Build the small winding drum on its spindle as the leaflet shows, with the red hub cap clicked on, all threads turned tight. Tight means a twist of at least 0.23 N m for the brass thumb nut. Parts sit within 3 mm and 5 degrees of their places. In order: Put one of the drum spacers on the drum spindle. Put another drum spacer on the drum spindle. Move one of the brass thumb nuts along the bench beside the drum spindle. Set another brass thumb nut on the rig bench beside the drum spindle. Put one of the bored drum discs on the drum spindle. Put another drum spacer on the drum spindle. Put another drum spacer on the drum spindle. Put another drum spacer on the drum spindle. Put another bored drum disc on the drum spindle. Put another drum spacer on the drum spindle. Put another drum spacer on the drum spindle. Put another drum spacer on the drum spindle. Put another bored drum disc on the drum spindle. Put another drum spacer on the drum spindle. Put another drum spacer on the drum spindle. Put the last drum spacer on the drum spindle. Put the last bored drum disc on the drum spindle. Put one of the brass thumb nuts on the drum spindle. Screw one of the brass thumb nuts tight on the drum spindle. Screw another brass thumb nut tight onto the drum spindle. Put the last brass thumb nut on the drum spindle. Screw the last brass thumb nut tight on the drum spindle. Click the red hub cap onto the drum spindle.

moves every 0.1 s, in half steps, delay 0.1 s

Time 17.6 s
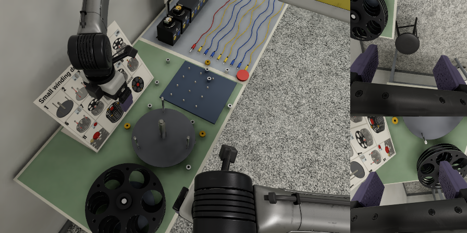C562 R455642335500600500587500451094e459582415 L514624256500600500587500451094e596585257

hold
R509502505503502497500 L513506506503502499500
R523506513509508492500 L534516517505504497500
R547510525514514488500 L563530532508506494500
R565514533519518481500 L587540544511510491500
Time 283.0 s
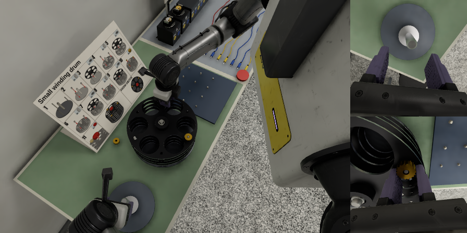C562 R492688361500600500541500591027e554640414 L457684269506595530598500481063e516638201

R442498524
R475498501
R527500473e515510486
R559502466e538508491
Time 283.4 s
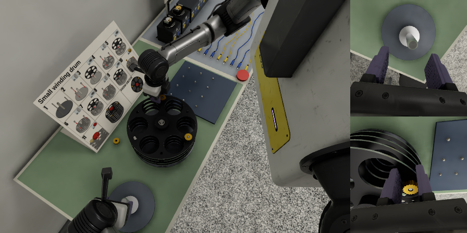C562 R483688364500600500541500591026e548640414 L457684269506595530598500481063e516638201

R555502477
R525500499
R476500524
R441498534
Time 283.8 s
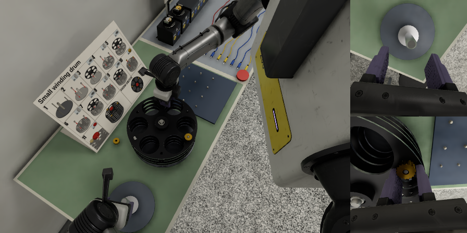C562 R492688361500600500541500591027e554640414 L458684268506595530598499481063e516638201

R442500524
R473498500
R526500477e515510486
R559500464
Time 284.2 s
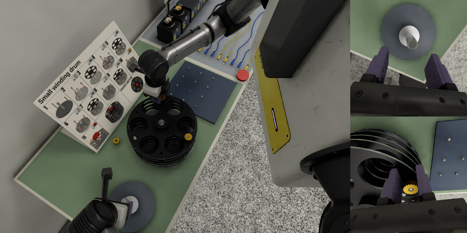C562 R483688364500600500541500591027e548640414 L457684269506595530598500481063e516638201

R556500475
R525500499
R474500523
R443500535
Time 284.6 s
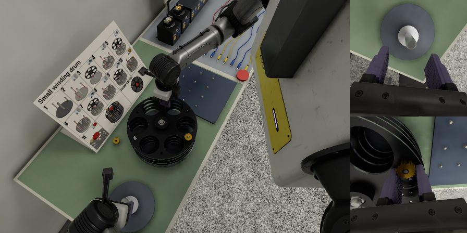C562 R492688361500600500541500591027e554640414 L458684269506595530598499481063e516638201

R450500526
R482498505
R511498493
R523500488
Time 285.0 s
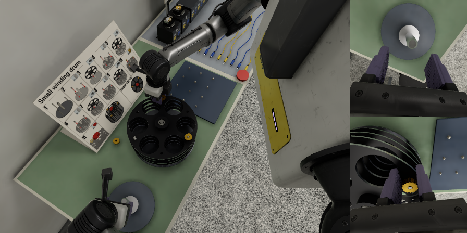C562 R484688364500600500541500591026e549640415 L457684269506595530598500481063e516638201

R519502491e516504495
hold
hold
R497498501500500500490
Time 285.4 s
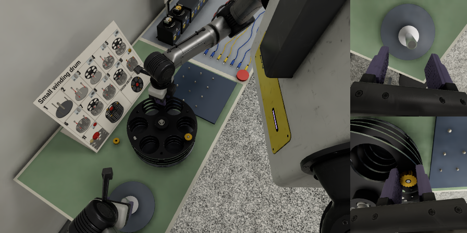C562 R488688363500600500541500591026e551640414 L458684269506595530598499481063e516638201

hold
R500500500
hold
hold
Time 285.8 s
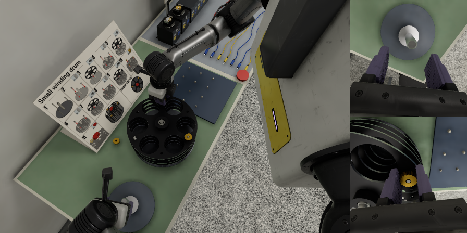C562 R487688363500600500541500591025e551640414 L458684269506595530598500481063e516638201

hold
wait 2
R500500500500534500500
R500500500500568500500
R501500498500584500500e537530449
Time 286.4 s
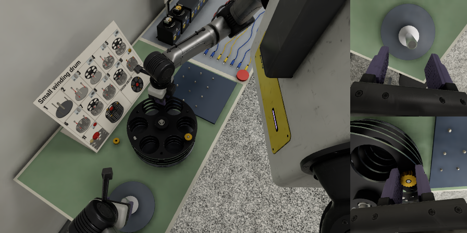C562 R487688363500600500548500588024e552641413 L457684269506595530598500481063e516638201

R501500498500586500500
R501500498500588500500
R500500500500588500500e533530433
R500500500500590500500
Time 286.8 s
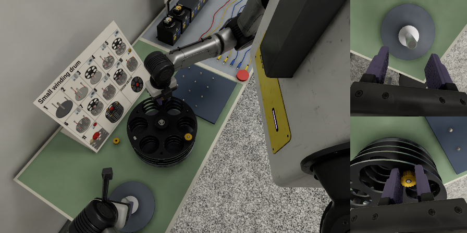C562 R487688363500600500589500547024e559647403 L457684269506595530598500481063e516638201

R500500500500590500500
R500500500502590501500
R500502500502584501500e522518421
R501502498500554500500
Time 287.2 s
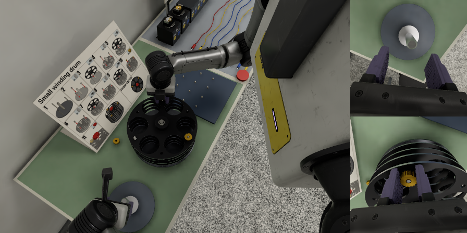C562 R487688363500600500599500487025e564652388 L457684269506595530598500481063e516638201

R501502498500520500500
hold
R502502501500500500492
R502502501500500500513 L499500504500500500480
L495502524504498501500
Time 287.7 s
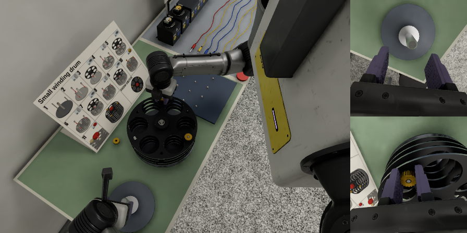C562 R487688363500600500593500464024e566653381 L457684269506595530598500481063e516638201

R502498501 L488506551508494500500
R500480500 L481514582515488498500
R499462502500500500536 L474520605517484499500
R506454506 L468528618521482500500
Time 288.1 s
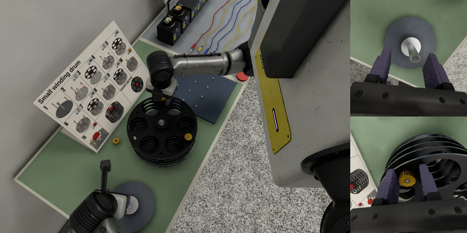C562 R488687362500600500593500463037e566653382 L455686278505593536599500485051e514641208

R523458513501498498500 L469534618521480500500
R552478529503496499500 L470542616521480500500e488518593
R579500543503494499500 L471546614520482502500e488514593
R600514554503494499500 L469550614520482502500e488508599
